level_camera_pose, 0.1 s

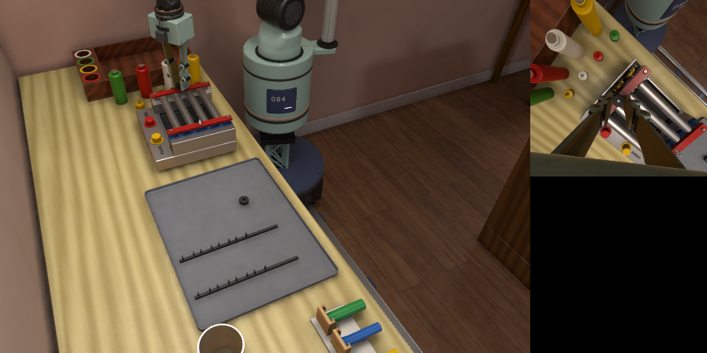R -293 828 1369, 0 100 0, 85 0 -53, 27. Base. Camera 980, 0 68 73, 100 0 0
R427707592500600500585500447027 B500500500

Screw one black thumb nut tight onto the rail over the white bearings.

R427707592501600500585500448039
